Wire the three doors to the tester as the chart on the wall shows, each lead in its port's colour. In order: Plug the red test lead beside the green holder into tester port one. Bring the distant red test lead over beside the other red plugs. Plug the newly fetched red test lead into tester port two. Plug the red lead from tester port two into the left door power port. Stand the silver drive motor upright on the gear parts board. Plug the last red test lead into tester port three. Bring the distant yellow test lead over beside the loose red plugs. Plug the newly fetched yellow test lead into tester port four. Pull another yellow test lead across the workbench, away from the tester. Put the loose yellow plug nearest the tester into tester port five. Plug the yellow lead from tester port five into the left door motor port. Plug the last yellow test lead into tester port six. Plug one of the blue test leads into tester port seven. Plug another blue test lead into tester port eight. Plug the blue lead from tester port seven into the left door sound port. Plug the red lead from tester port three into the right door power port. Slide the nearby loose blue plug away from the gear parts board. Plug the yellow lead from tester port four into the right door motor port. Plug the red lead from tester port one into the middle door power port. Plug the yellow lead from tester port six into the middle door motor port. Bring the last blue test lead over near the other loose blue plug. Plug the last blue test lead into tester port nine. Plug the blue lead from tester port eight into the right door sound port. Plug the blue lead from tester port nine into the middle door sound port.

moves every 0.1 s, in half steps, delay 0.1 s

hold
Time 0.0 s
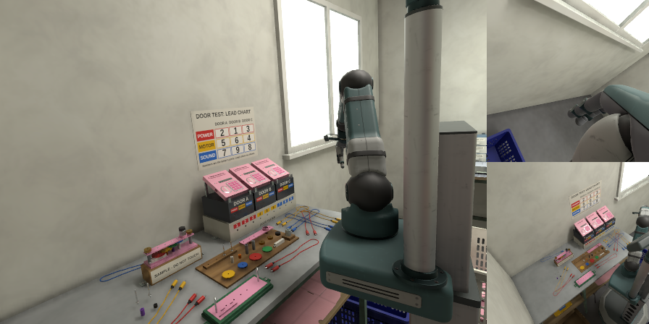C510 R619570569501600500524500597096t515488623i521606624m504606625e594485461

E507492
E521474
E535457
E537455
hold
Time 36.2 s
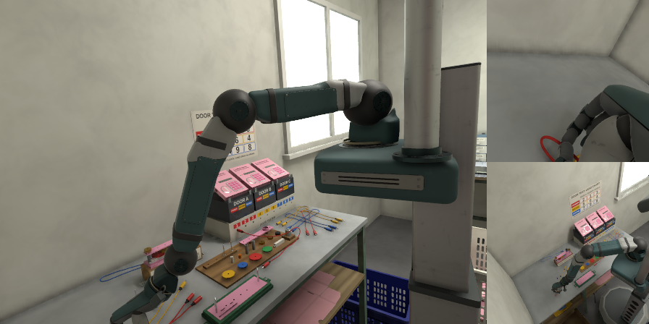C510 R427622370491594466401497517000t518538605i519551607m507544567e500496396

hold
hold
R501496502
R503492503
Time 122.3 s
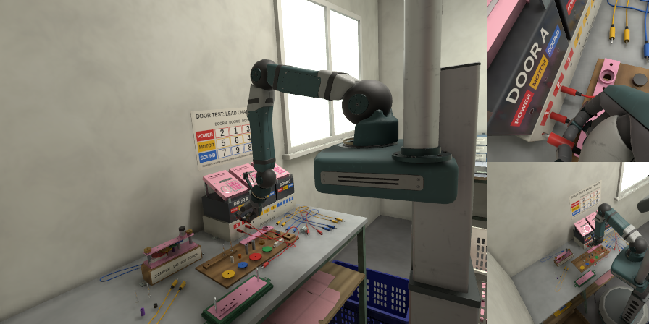C510 R488605500419558501548566558000t519536606i519556608m507545563e525469473

hold
hold
R501498507499500496500
R502498514495498491500
R504498520493496485500
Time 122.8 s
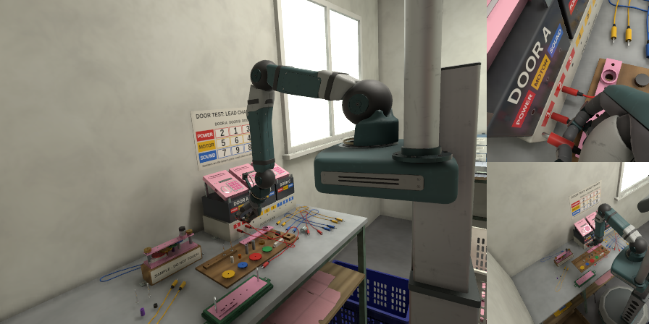C510 R488604501420559500549566557000t519536606i519556608m507545563e526468473

R505498524491496484500
R503498524491496487500
R500498521492496488500
R496498517
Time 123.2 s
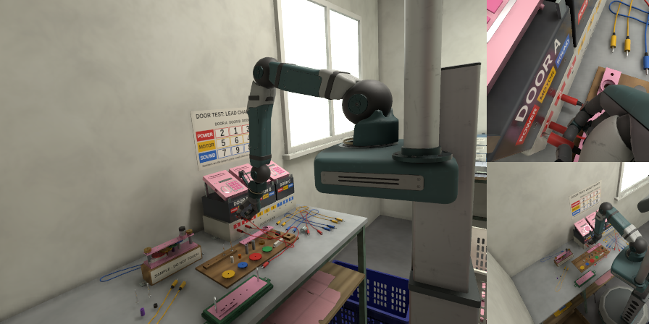C510 R489604505426567494554564555000t519536606i519556608m507545563e528466474

R494498511
R495500507
R495500507
R495500507
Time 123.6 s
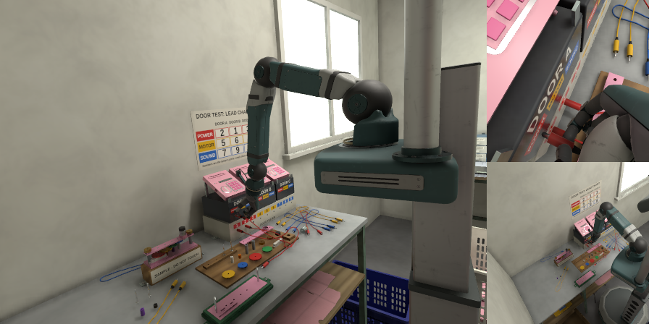C510 R488604507427568492554564554000t518535606i519556608m507545563e528467475

R494500508t502510496i501490493
Rt503512494i502488491
Rt503514493i503487491
Rt504516491i504485489
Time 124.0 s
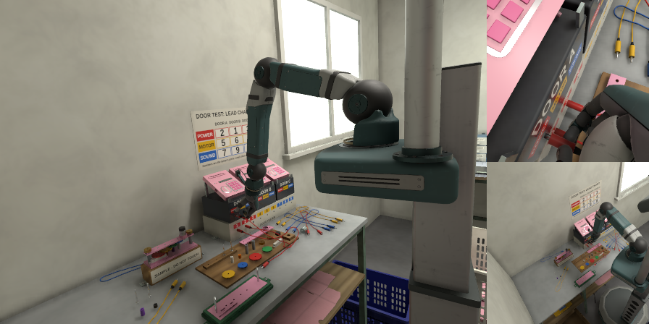C510 R488604508427568493554564554000t518535606i519556608m507545563e528467475

Rt504518490i504483488
Rt504520488i504482486
R494498505497500497500
R494498508496500495500
R491498511499500498500
